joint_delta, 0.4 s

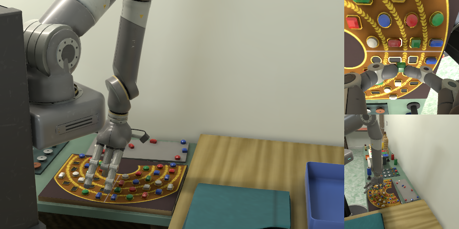R joints -13 56 11 128 -59 3 -137, 352 173 66, -12 9 -99, -82 -57 5, 10, tips 0 -19 158, 30 118 162, 0 15 160, -30 118 163. Torso joints 898. Base. Camera -590 -1088 892, 64 67 -37, 73 -68 2

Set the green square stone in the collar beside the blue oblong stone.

R404495416543532405539497t500500499i500501500m500498499r500500499 B500500500
